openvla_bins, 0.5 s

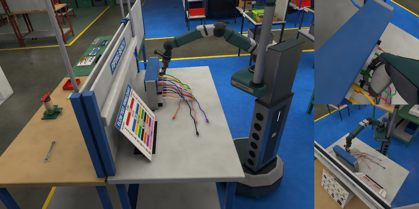R 37 -217 1754, -20 98 -2, 9 4 99, 0, tips 18 36 106, 18 58 108, 7 45 63. Base. Camera 964, -9 -83 -55

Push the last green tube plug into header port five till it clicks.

123 128 127 128 128 127 0 128 128 128 128 128 128 128 128 128 128 128 128
